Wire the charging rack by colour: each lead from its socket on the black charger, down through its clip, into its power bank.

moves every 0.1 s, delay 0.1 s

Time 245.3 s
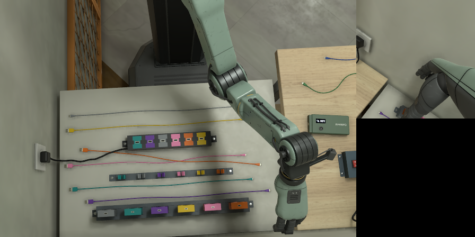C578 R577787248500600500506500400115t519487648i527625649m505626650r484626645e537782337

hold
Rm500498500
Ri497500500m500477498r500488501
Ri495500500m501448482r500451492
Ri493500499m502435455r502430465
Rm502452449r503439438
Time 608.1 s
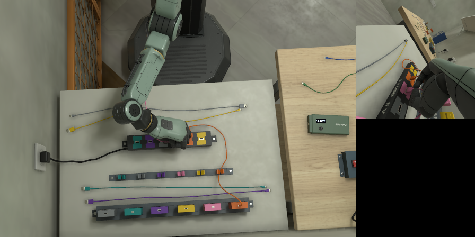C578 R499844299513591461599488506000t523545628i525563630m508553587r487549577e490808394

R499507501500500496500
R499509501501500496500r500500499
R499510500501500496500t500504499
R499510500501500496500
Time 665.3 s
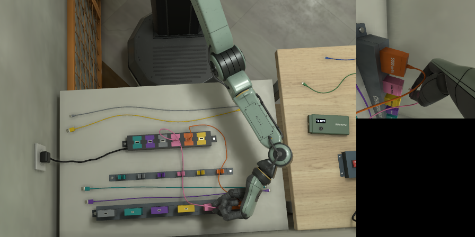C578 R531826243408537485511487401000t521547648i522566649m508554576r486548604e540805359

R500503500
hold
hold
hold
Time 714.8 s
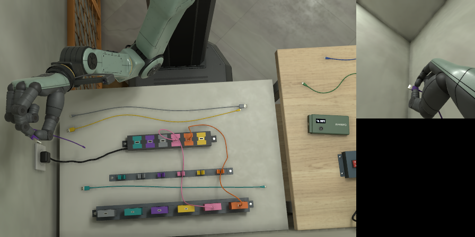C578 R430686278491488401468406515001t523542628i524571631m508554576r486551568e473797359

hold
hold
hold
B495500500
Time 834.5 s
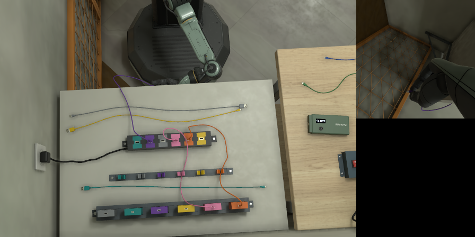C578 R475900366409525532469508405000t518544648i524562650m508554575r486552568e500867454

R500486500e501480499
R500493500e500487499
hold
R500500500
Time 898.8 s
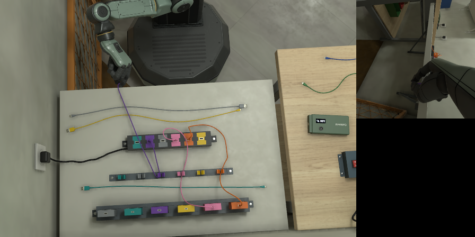C578 R439866361467560427588492454000t529567639i531585653m508554575r487545570e502862447

R505499502t501499500
R505500502t501499500i500501500
R505500503t499491503i498501499m500499502r500500502
R505500504t495478507i495501498m500499506r500501504
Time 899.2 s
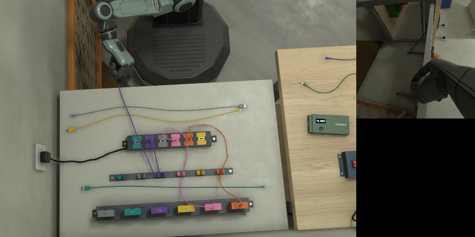C578 R441866362467560427588492454000t530564639i531586653m508554576r487545571e504862448

R504500506t493475508i493499498m500498509r500501505
R504500506t493479506i495496498m500499509r500502505
R504501507t494487504i495495499m500500507r500502505
R503501507t496492502i496496499m500500505
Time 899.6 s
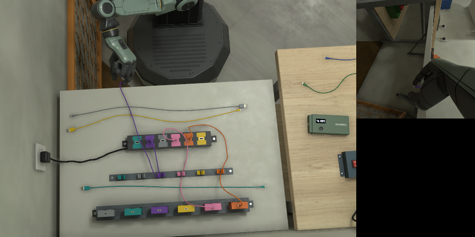C578 R443866365467559427588492454011t521536648i523582651m508552587r487548578e507862449

R503501505
R502500503i499499499r500501501
Rt499498500
Ri500499500r500500501
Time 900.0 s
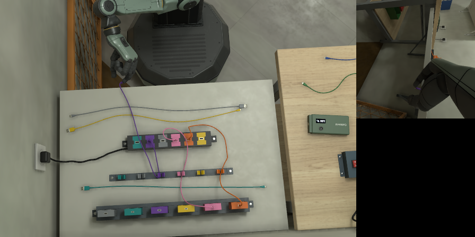C578 R444866366467559427588492454014t520533649i521580650m508552589r487549579e508862450

hold
hold
hold
hold
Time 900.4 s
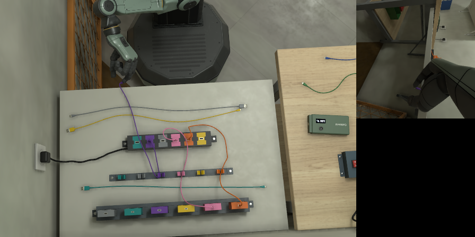C578 R444866366467560427588492454014t519533649i521580650m508552589r487548580e508862450

hold
hold
hold
hold
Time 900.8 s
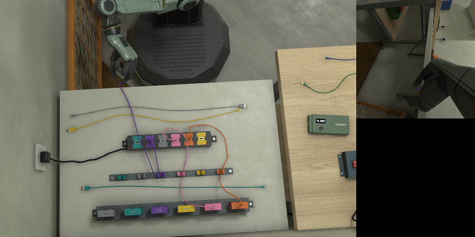C578 R444866366467560427588492454014t519533649i521580650m508552589r487548580e508862450

hold
hold
R501499501
R503497502
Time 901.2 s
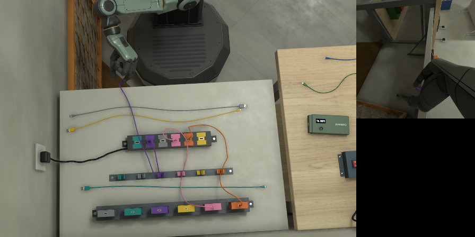C578 R444866366467560427588492454014t519533649i521580650m508552589r487548580e508862450

R504495503
R505494504
R505495503
R503497502
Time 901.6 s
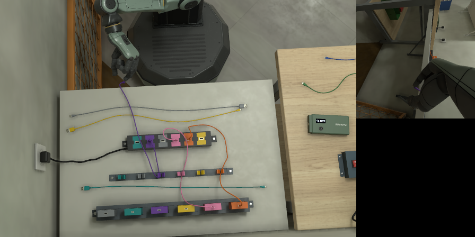C578 R446864368467560427588492454014t519533649i521580650m508552589r487548580e509861450

R501498501
hold
hold
hold
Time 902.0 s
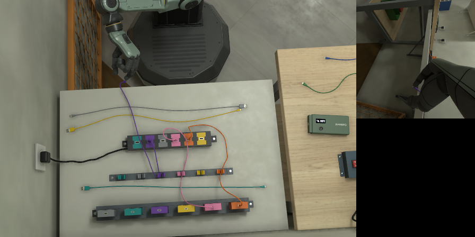C578 R446863368467560427588492454014t519533649i521580650m508552589r487548580e509861450

hold
hold
R500501500
hold
Re502495501
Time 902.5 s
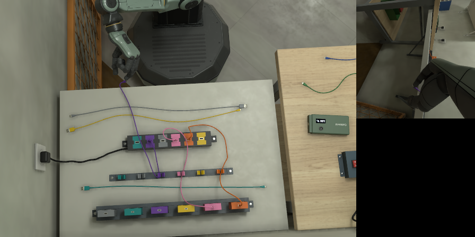C578 R446864368467560427588492454014t519533649i521580650m508552589r487548580e510861450

Re503491501
Re504490501
Re504489501
Re504488502
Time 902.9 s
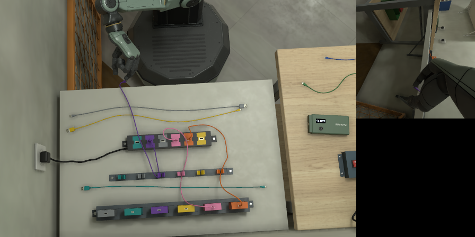C578 R446863368467559427588492454014t519533649i521580650m508552589r487548580e511857451

R500501500e504486502
Re505484502
Re505483502
Re504482502
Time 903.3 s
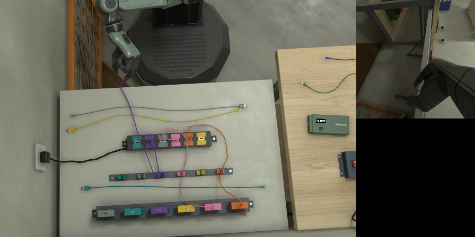C578 R446864368467559427588492454014t519533649i521580650m508552589r487548580e513850452

Re504481501
Re504480501
Re503480501
Re503480501
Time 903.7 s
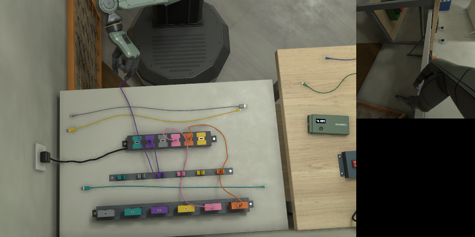C578 R446864368467559427588492454014t519533649i521580650m508552589r487548580e515842452

Re502480501
R500500500500500500500e502480501
Re501480500
Re501480500
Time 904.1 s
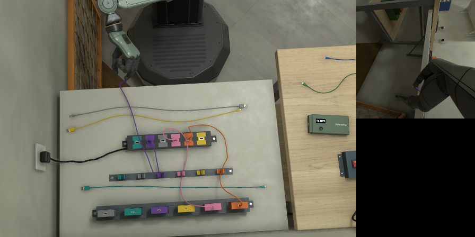C578 R446864368467559426589492454014t519533649i521580650m508552589r487548580e516833453

Re501480500
Re500480500
Re500480500
Re499480500
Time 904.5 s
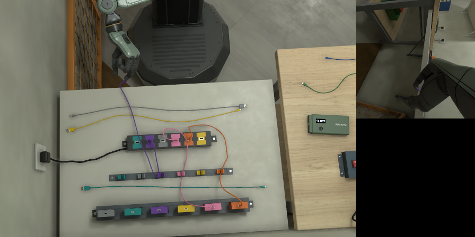C578 R446864368467559426589492454014t519533649i521580650m508552589r487548580e516824453

Re498480499
Re498480499
Re498480499
Re497480499
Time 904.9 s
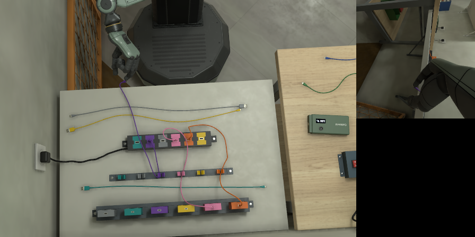C578 R446864368467559426589492454014t519532649i521580650m508552589r487548580e515815452

Re497480499
Re496480499
R501499500e497483499
Re497487499
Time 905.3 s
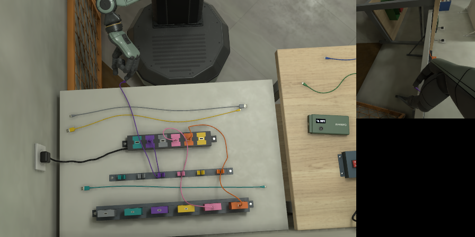C578 R446864368467559426589492454014t519533649i521580650m508552589r487548580e513806452

R500499500500500500500e497490499
Re497491499
hold
Re499494499
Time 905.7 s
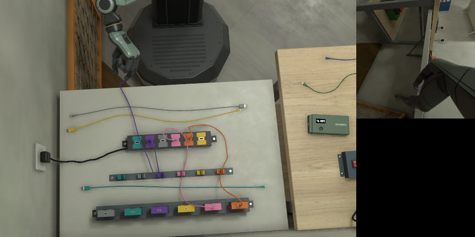C578 R446864368467559426589492454014t519533649i521580650m508552589r487548580e512803451

hold
hold
hold
hold
R499498500501497500500
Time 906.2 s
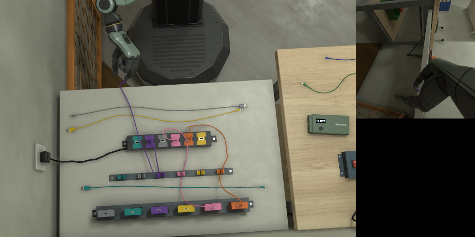C578 R446864368467559426589492454014t519533649i521580650m508552589r487548580e512802451

R499497499502494499500
R498496497504490498500
R496495496506487498500
R495495495507485498500
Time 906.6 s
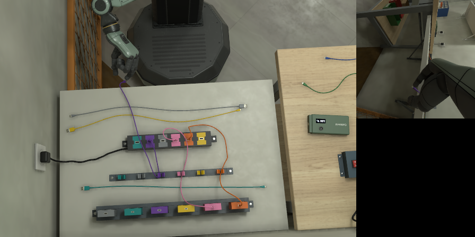C578 R446862367479564426594492467014t519532649i521580650m508552589r487548580e504802448

R496494495507483498500
R496494495507483498500
R496494494507483498500
R497494494506483498500
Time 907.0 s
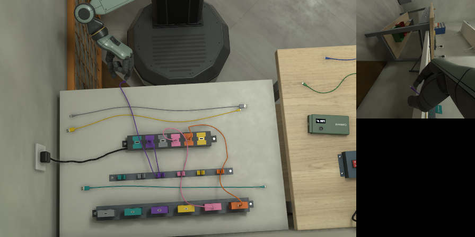C578 R445860365497571429599492488014t519532649i521580650m508552589r487548580e489801441

R497494494506484498500
R497496494506487498500
R499499494504491498500
R500503494502495499500
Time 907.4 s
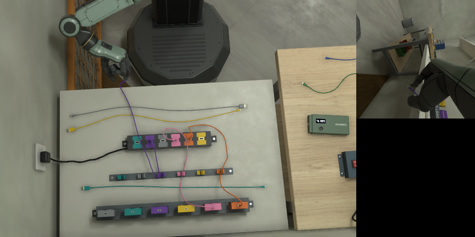C578 R445859363514576437599489509014t519532649i521580650m508552589r487548580e478798434

R501505494501498500500
R502506495
R501506496
R501504497
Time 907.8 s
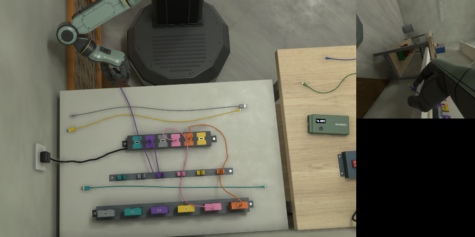C578 R445861360516577438599489512014t519532649i521580650m508552589r487548580e477797432

R501503498
R500501499
hold
hold
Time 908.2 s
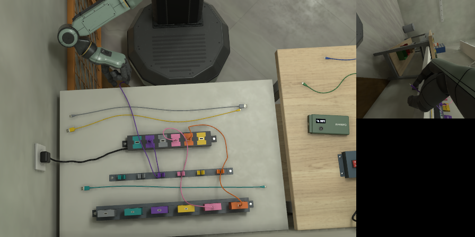C578 R445862360516577438599489512014t519532649i521580650m508552589r487548580e476797431

R500500500
Rt500502500i500498500
R500500500499500499500t500505500i500495500
R501500500499501497500t500505500i500495500
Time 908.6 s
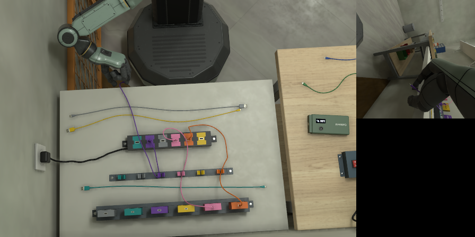C578 R445862359517577438599488512012t519534649i521578650m508552589r487548580e476797431

R501501501498501495500t500501500i500499500
R501501501497501493500t501505499i501495499m500500499r500500499
R501501501497501491500t500501500i500498500m499501501r500501500
R501500501497501491500t500502499i500497499
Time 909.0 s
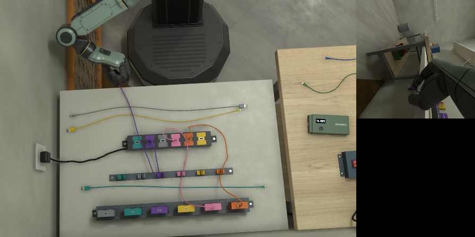C578 R446863360523572435597478511005t520539648i521573650m508552589r487548579e473796430

R501501501497501492500t501506498i501494498m500500498r500500498
R501501501498501492500t499500500i500499500m501500500r500499500
R500500501498501494500t500504499i500496499m500500499r500500499
R500500501499501497500t500507498i501493498m500500496r500500497
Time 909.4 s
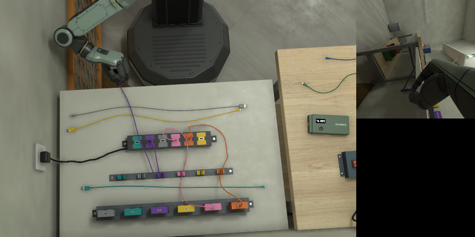C578 R447863360530566432594468510001t520541648i521570649m508553589r487548579e468794429

Rt500498501i500503501m500500501r500500501
R501500500500500499500i499506502m500500502
Rt500493502i499508502m500500503
Rt500497501i499503501
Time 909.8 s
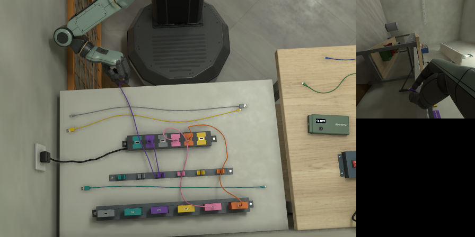C578 R447863360531566431594466510004t520539648i521573650m508553589r487548580e467794429

hold
hold
hold
hold
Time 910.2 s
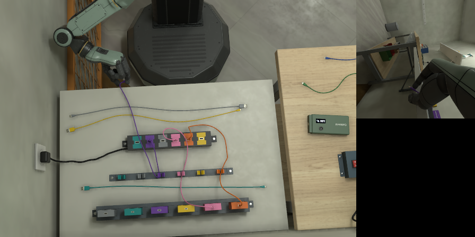C578 R447863360531566431594466510006t520538649i521574651m508553589r487548580e467794429

hold
hold
R501500501t500502500i500497500
Rt500506500i501494500
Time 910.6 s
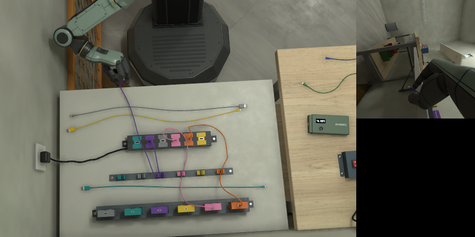C578 R447863360531566431594466510006t520538649i521574651m508553589r487548580e468794429

R501500501t500506500i501493500
Rt500506500i501493500
Rt500505500i501493500
Rt500501499i501496499
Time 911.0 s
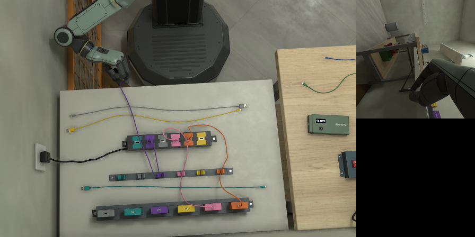C578 R447863360531566431594466510000t520544649i522567651m508553589r487548580e468794429

Rt500505498i501493497m500500499r500500499
Rt501511496i502490496m500500496r500500496
Rt502517494i502489495
Rt502518494i501491496m500500496r500500496
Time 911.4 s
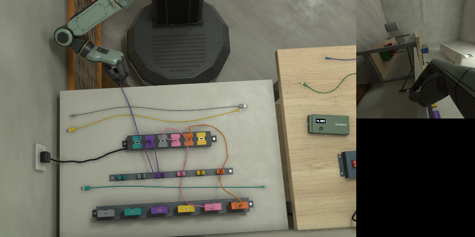C578 R447863360531566431594466510000t519543649i523561650m508553586r487548577e468794429

Rt502516495i501492496m500500496r500500497
Rt502519495i502486495m500500496r500500497
Rm500500496r500500497
Rm500500496r500501497
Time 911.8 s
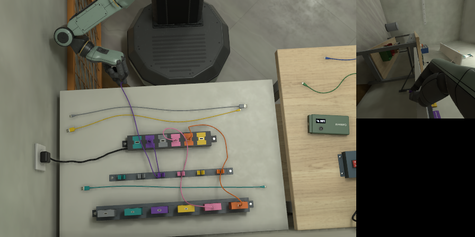C578 R447863360531566431594466510000t518543649i523561650m508553581r487548573e468794429

Rt503520494i503485494r500501497
Rt503521494m500500497r500501497
hold
Rm500501498r500501498
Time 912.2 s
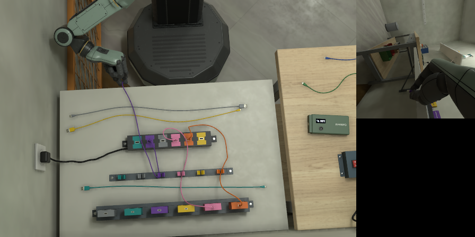C578 R447863360531566431594466510000t518547649i524564651m508553577r487550569e468794429

hold
hold
R500498500m500501499r499502499
R501494500
R502487500500501500500
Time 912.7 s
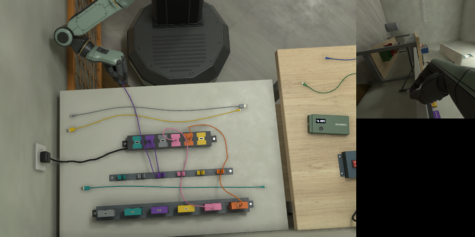C578 R447862360531566431594466510000t518547649i524564651m508554576r486551568e469795430

R503480499501502501500
R505476498502505501500
R507473496502508501500
R508472495503509502500
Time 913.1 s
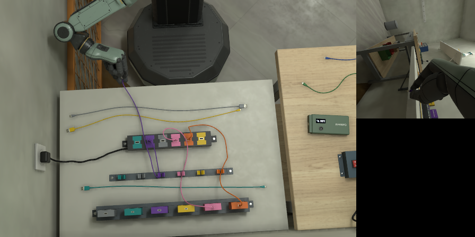C578 R449853360526568431595468504000t518547649i524564651m508555576r486552567e478798434

R509471494504510502500
R511468492505511501500
R512466491505512501500
R513464489505513502500
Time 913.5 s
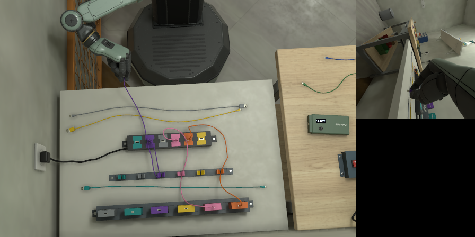C578 R452839357513574434595471486000t518547649i524564651m508555576r486552567e489801440

R515461485506515502500
R517458481507516502500
R519456477508517502500
R521454474507519502500
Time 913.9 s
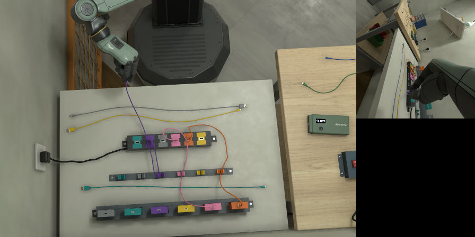C578 R458822350495581442590478461000t518547649i524564651m508555576r486552567e497802443

R522453472505520502500
R523455471503520501500
R523458470501519501500
R522462469500519501500
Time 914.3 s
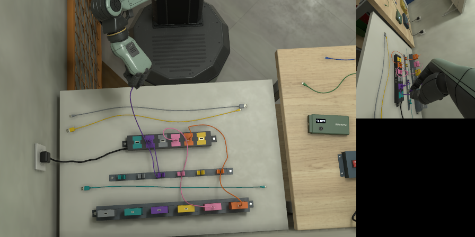C578 R468802338477586454574485435000t518547649i524564651m508555576r486552567e497802439

R521466469500519500500
R522468468499518500500
R522468468497518500500
R523469467496519500500
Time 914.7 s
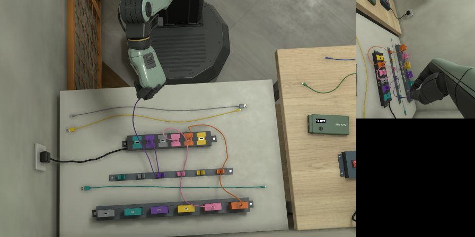C578 R477787325464585463552485416000t518547649i524564651m508555576r486552567e496800426

R523468466496520500500
R521470468496519500500
R517477476496514500500
R511486485497509500500
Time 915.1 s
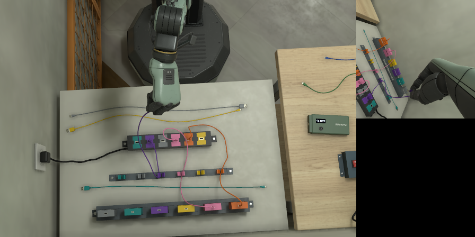C578 R486773310454584470524480405000t518547649i524564651m508555576r486552567e502795409

R504493494
R500497499
hold
hold
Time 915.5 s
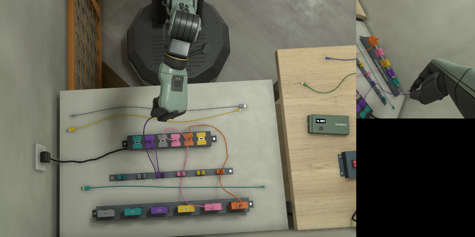C578 R487770308453583471521478405000t518547649i524564651m508555576r486552567e503794407

hold
hold
hold
B504500500
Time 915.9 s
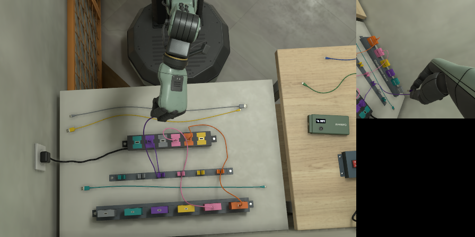C578 R487771308453583471521478405000t518547649i524564651m508555576r486552567e503794407

B514500500
B526500500
B537500500
B545500500
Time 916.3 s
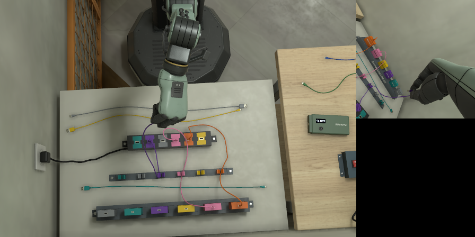C578 R488770296453583470521478405000t518547649i524564651m508555576r486552567e504794397

B551500500
B554500500
B553500501
B549500501
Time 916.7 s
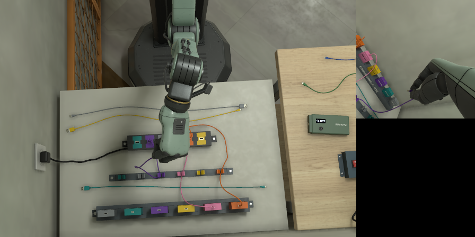C578 R489771274453583471521478405000t518547649i524564651m508555576r486552567e505794374

B542500500
B534500500
B522500500
B510500500
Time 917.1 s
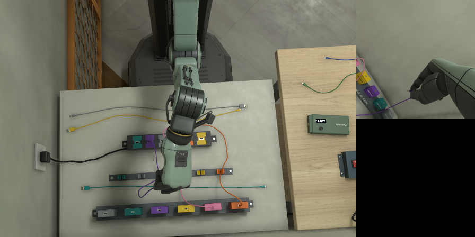C578 R490771258453583471521479405000t518547649i524564651m508555576r486552567e506794358

hold
hold
hold
hold
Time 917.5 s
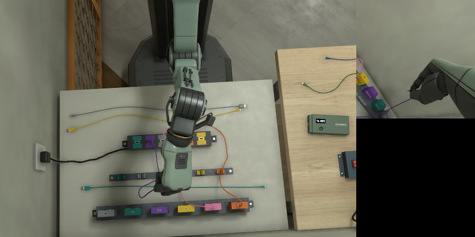C578 R490770259453583471521478405000t518547649i524564651m508555576r486552567e506794358

hold
hold
hold
hold
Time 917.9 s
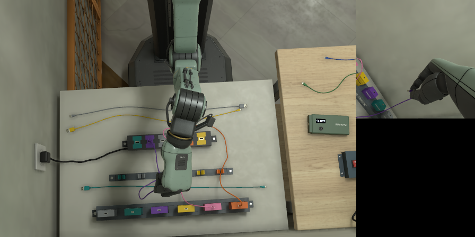C578 R490771259453583471521478405000t518547649i524564651m508555576r486552567e506794358

hold
hold
hold
hold
